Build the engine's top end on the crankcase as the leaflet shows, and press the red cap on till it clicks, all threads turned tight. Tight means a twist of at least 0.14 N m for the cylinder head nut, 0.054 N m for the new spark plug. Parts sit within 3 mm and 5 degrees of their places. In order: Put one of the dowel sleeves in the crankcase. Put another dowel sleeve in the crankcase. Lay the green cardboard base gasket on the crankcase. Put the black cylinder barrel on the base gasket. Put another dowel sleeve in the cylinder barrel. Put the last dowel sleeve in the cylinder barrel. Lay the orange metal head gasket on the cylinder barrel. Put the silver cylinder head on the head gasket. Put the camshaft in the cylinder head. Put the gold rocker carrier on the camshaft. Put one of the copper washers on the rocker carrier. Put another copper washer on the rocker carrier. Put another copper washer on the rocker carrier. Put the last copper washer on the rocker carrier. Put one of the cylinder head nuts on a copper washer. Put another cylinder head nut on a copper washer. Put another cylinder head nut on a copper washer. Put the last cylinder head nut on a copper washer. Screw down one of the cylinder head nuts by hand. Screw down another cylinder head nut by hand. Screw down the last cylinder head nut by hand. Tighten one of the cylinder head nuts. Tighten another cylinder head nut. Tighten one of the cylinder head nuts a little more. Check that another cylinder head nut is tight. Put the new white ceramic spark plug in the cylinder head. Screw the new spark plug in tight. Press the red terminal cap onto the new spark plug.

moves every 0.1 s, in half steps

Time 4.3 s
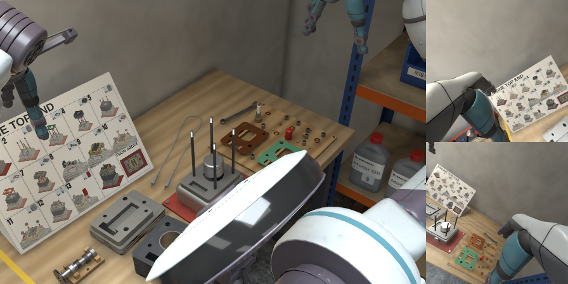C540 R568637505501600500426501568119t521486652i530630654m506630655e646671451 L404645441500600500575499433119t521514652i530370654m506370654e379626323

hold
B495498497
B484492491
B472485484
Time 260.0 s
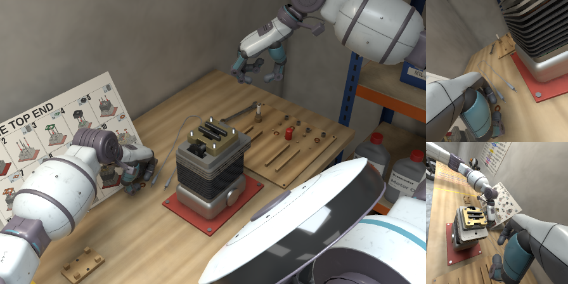C540 R526673512500600500400500493014t524534633i526582635m509554592e643648461 L447743490499600499452499412011t524463633i526420636m509445593e401690361

Li501505500
Li501505500
Lt500499500i501505500
Lt500498500i500505500
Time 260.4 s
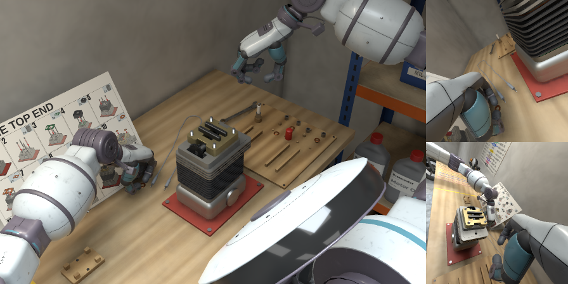C540 R526673512500600500400500493014t524534633i526582635m509554592e643648461 L446743490499600499452499412004t524460634i527427636m509445593e401690361

Lt500496500i500505500
Lt500496500i501505500
L500502500t500499499i500501499
Lt500497498i500503498m500501497
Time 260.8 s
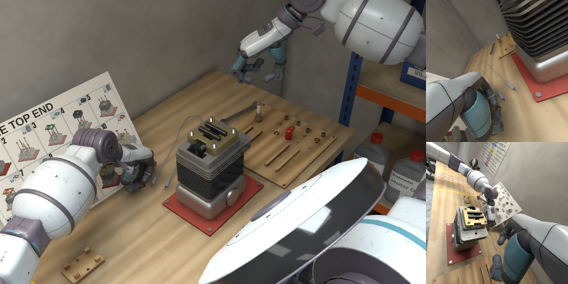C540 R526673512500600500400500493014t524534633i526582635m509554592e643648461 L446743490499600499452499412002t524460634i527429636m509445593e401690361

Lt500497497i500503497m500501496
Li501504498
L500502500t500497499i500503499m500500496
L500502500m500500496
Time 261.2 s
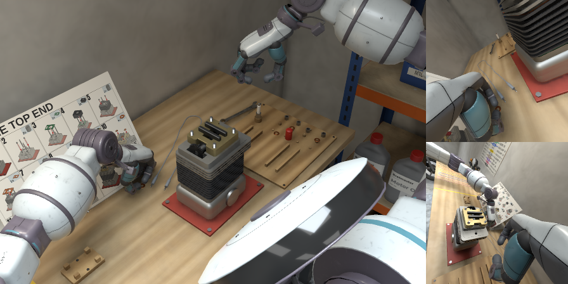C540 R526673512500600500400500493014t524534633i526582635m509554592e643648461 L446743490499600499452499412002t524460633i527429635m509446588e401690361

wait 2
L500504500
Lt501496499m500499499
Lt501496498i501504498m500499498
Lt501495498
Lm500500497
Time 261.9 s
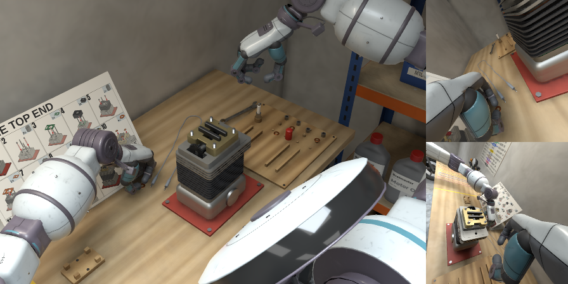C540 R526673512500600500400500493014t524534633i526582635m509554592e643648461 L446743490499600499452499412003t524460634i527429636m509445584e401690361

hold
L500502500m500500498
L500498500
L500490500
L502474500t500496499i500503499
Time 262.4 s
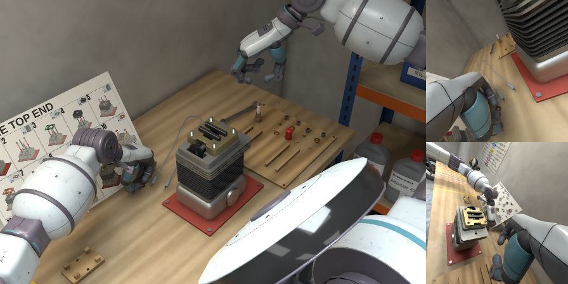C540 R526673512500600500400500493014t524534633i526582635m509554592e643648461 L446742490499600499452499412003t524460634i527429636m509445581e401690361

L504456497t500497499m500500501
L507434495m500500502
L511414492500498500500m500500503e494450499
L518398489500496500500e494438499
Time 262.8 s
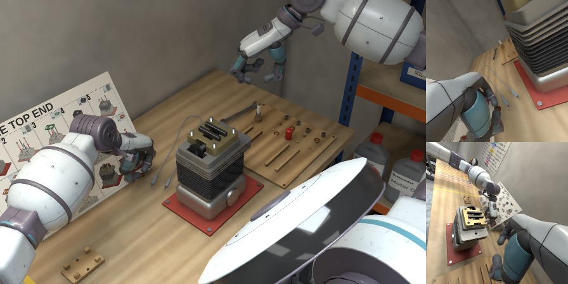C540 R526673512500600500400500493014t524534633i526582635m509554592e643648461 L448730490499600499453499412002t524460634i527429636m509445583e400684361

L528396487500490500500e496436499
L544400485500480500500e498434498
L554404483500472500500e503430504
L560408482500470500500e507426505
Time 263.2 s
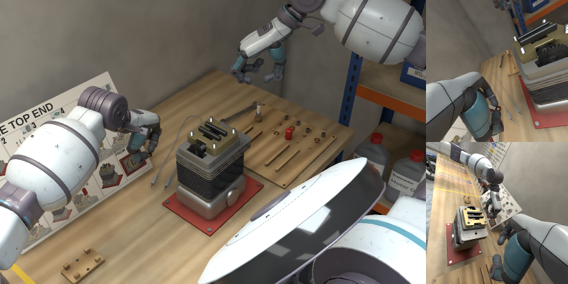C540 R526673512501600500400501493014t524534633i526582635m509554592e643648461 L456709487499600500465499406002t524460634i527429636m509445584e399670360

L564410481500468498500t501497498e511426506
L568414481500466498500t501496498i501504498e518424511
L569418478498466500500m500500499e525424516
L571426478498464500500i501505498m500500498e532426521
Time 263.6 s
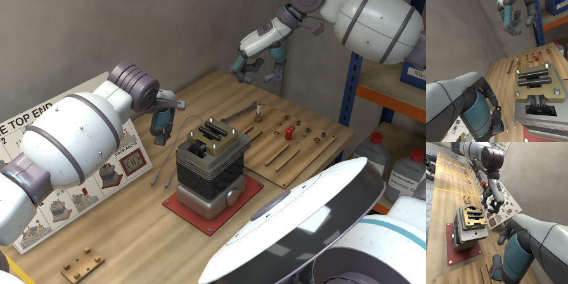C540 R526673512501600500400501493014t524534633i526582635m509554592e643648461 L469691483500600499488499401002t525460634i527429636m509445584e403654362

L572438480500464500500e534432521
L566454481500468500500m500500498e534442521
L548476486500474500500m500500498e527458516
L525498492
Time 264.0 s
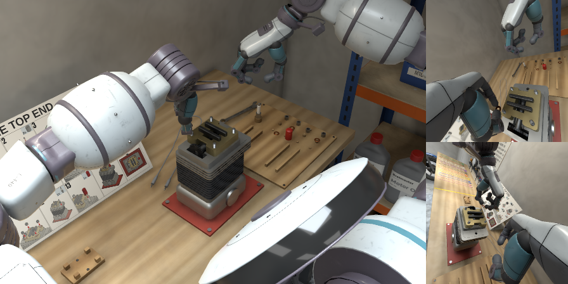C540 R526673512500600500400500493014t524534633i526582635m509554592e643648461 L482681479500600500511500401002t525460634i527429636m509445582e409642367

L506512499
Li501504498
L500506500t500497499i501503498m500500501
Lm500500502
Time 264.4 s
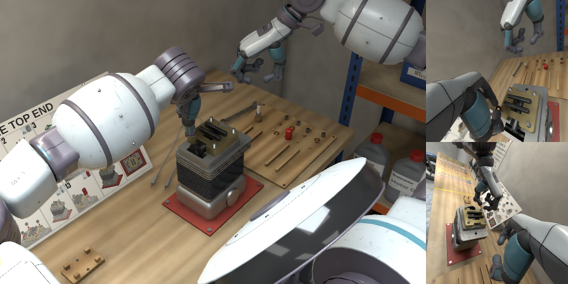C540 R526673512501600500400501493014t524534633i526582635m509554592e643648461 L483683479500600499513500401002t525460634i527429636m509445581e409642367

Lm500500503
Li500503498
L498500500
L498500500500498500500
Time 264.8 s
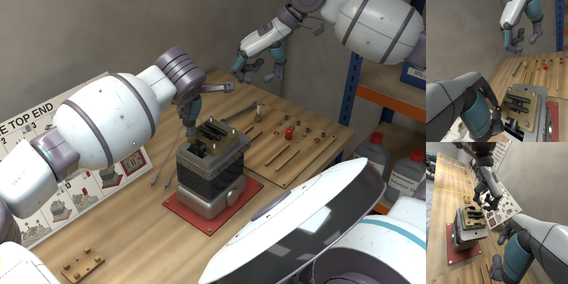C540 R526673512500600500400500493014t524534633i526582635m509554592e643648461 L483683479500600499513499401003t524460634i527429636m509445584e409642367

hold
hold
hold
Lm500500501
L500502502
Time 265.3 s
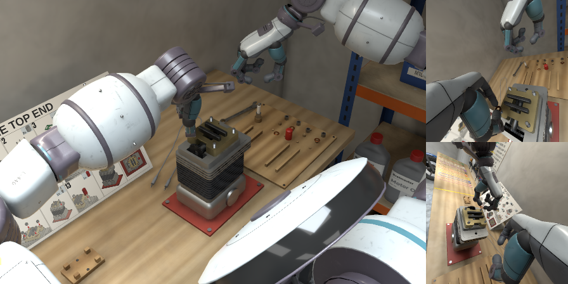C540 R526673512500600500400500493014t524534633i526582635m509554592e643648461 L483683479500600500513500401003t524460634i527429636m509445584e409642367

L500504502
L500506502
L498508500
L498508500
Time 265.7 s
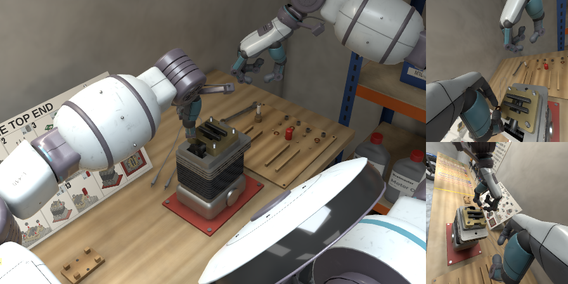C540 R526673512500600500400500493014t524534633i526582635m509554592e643648461 L483684479500600499513499401003t524460634i527429636m509445585e409643367

L498506500
L500504500
L500504500
L500506500
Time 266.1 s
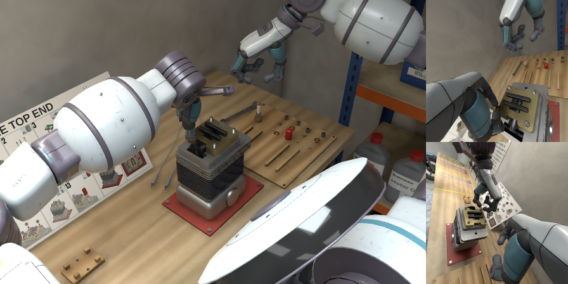C540 R526673512500600500400500493014t524534633i526582635m509554592e643648461 L483685479500600499513499401003t524460634i527429636m509445585e409644367

L500506500
L500506500
L500504500
L500504500
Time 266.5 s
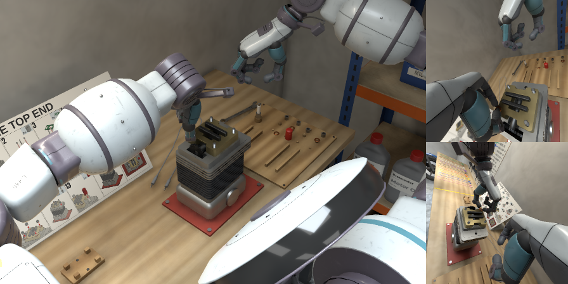C540 R526673512500600500400500493014t524534633i526582635m509554592e643648461 L483686479500600499513499401003t524460634i527429636m509445585e409644367

L500506500
hold
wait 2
Lt500498499i500502499
Lt500499500i500501500
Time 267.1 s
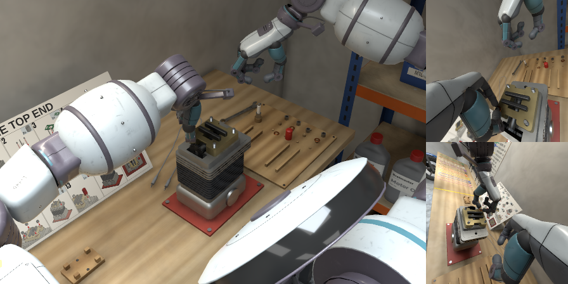C540 R526673512500600500400500493014t524534633i526582635m509554592e643648461 L483687479500600499513500401003t524460634i527429636m509445585e409645367

Lt500501500i500499500
hold
Lt500502500i500498500
Lt500504500i499494500m500500503
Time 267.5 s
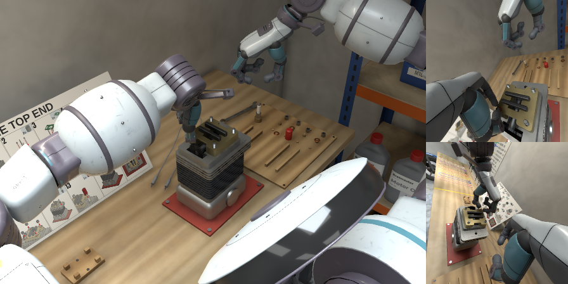C540 R526673512500600500400500493014t524534633i526582635m509554592e643648461 L483687479500600499513500401004t524461634i527428636m509445585e409645367

Lt500506500i499491500m500501506
Lt500504500m500501506
Lt500501500m500500504
Lm500500502
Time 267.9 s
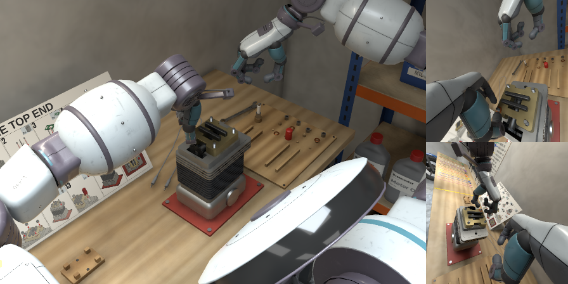C540 R526673512500600500400500493014t524534633i526582635m509554592e643648461 L483687479500600499513500401012t524465634i526419636m509446592e409645367

Lm500500502
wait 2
R517520507 L500484500
R535542516500502500500 L497468496500502500500
R555566527 L486464476500506500500
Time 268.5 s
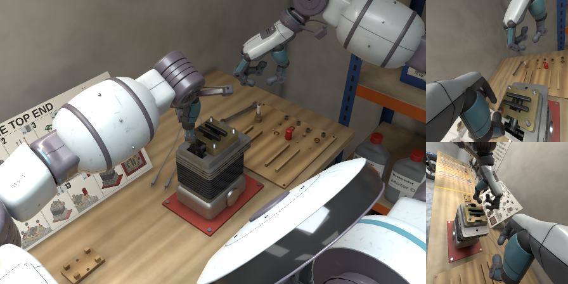C540 R529677513501600500400501493014t524534633i526582635m509554592e645653460 L482684479500600500513500401012t524465634i526419636m509446593e409644367

R564576532500504500500 L469476450500512500500e461496450
R568582533 L449490425500516500500e443506426
R566580532500504498500 L441504413500520500500e435518412
R568580531 L438512407498522498500e434530406
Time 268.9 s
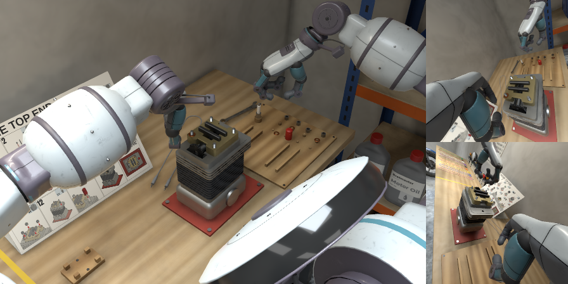C540 R543693520500600500400500496014t524534633i526582635m509554592e652671458 L474681465499600500502500400012t524465634i526419636m509446593e399645353

R570582533500504498500 L438514407498522498500e439532403
R571582535 L440512409498522500500
R570584533500504498500 L440516409498522500500
R568582533 L440514407498522500500
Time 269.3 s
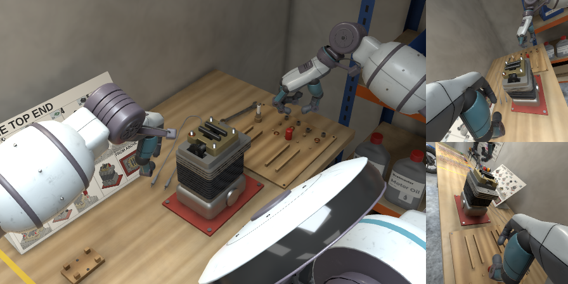C540 R557710527500600500400500498014t524534633i526582635m509554592e655688453 L462684446499600500487500401012t524465634i526419636m509446593e387652333

R568582533500504498500 L441514411498520498500e463534397
R569582535 L451512425496516499500e474524415
R568580533502504498500e511540478 L465508445496512501500e484514438
R557568527 L483506472498508500500e492506467
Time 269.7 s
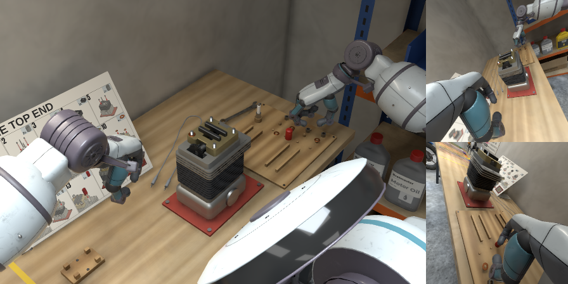C540 R570727533500600499400500500014t524534633i526582635m509554592e657699449 L452686430499600500475500403012t524465634i526419636m509446593e381658314

R542548521 L495502493e498500488
R520524511 Le500502502
R507508505 L498500500
hold
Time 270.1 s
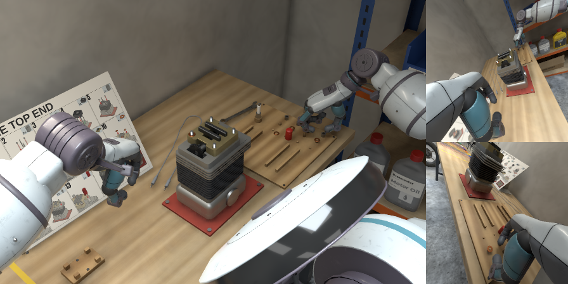C540 R576734536500600500400500501014t524534633i526582635m509554592e658701447 L452686430500600499474499404012t524465634i526419636m509446593e381658313

hold
hold
hold
hold
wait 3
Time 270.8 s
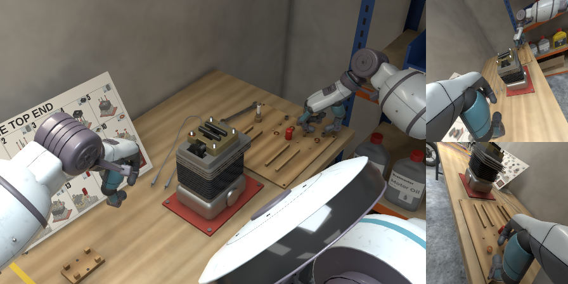C540 R576734536501600500400501501014t524534633i526582635m509554592e658701447 L451686430500600499474499404012t524465634i526419636m509446593e381658313

hold
R494516487
R488530478
R489534482
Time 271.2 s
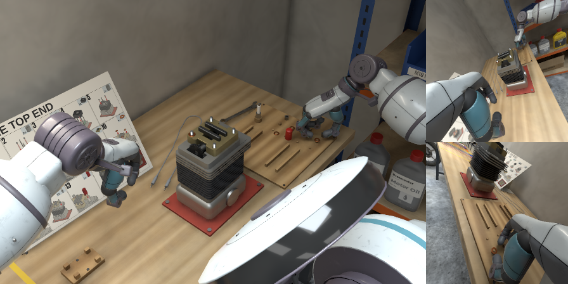C540 R575738533501600500400501501014t524534633i526582635m509554592e658704446 L451686430500600499474499404012t524465634i526419636m509446593e381658313

R495526493
hold
R500506500
hold
hold
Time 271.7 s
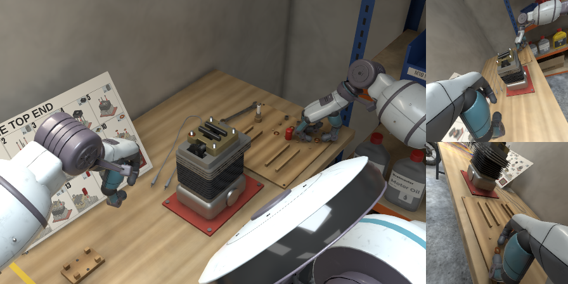C540 R574740533501600500400501501014t524534633i526582635m509554592e659705445 L451686430500600499474499404012t524465634i526419636m509446593e381658313

R500502500
R500506500
R500508500
R500508500
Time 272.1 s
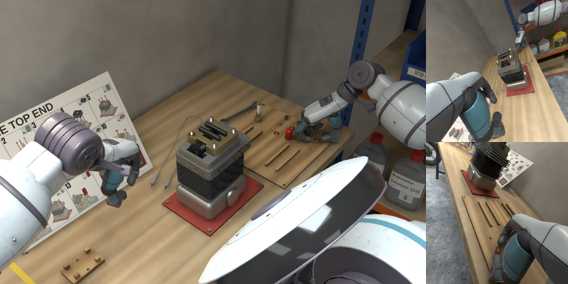C540 R574741533501600500400501501013t524534633i526582634m509554592e659706445 L451686430500600499474499404012t524465634i526419636m509446593e381658313

R500500500i500501501
hold
hold
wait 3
R500494500
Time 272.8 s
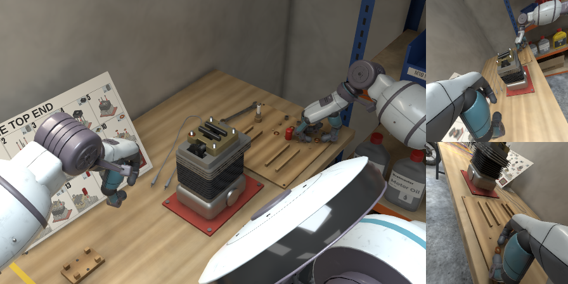C540 R574741533501600500400501501014t524534633i526582635m509554592e659706445 L451686430500600499474499404012t524465634i526419636m509446593e381658313

R502488500
hold
R500496500
hold
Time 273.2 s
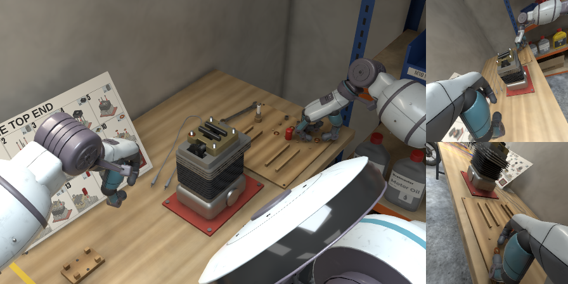C540 R574739533501600500400501501014t524534633i526583635m509554592e659705445 L451686429500600499474499404012t524465634i526419636m509446593e381658313

hold
Rt500502500i500498500
Rt500505500i500495500
hold
Ri501495500
Ri501495500
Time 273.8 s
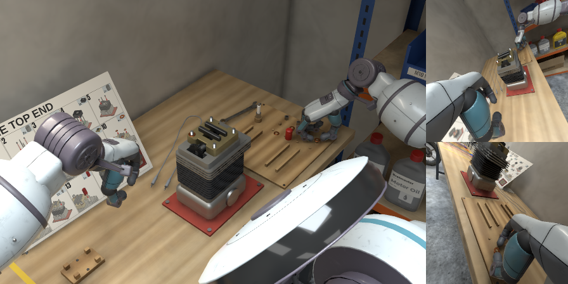C540 R574739533501600500400501501007t524539633i526578635m509554592e659705445 L451686430500600499474499404012t524465634i526419636m509446593e381658313

Rt500501500i501495500
Rt500502500i500495500
Rt500503500i500495500
Rt500504500i500495500
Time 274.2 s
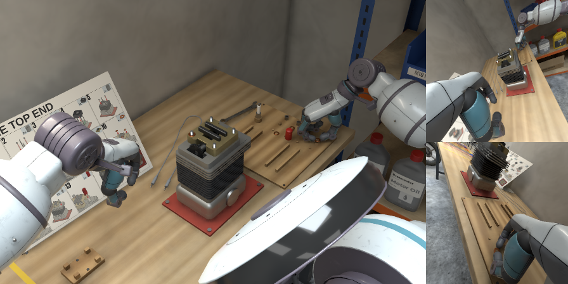C540 R574739533501600500400501501002t524540633i527572636m509554592e659705445 L451686430500600499474499404012t524465634i526419636m509446593e381658313

Rt500500499i500499500
Rt501502498i501498498m500500499
Rt501503498i501497498m500499496
Rt501504499i501496498
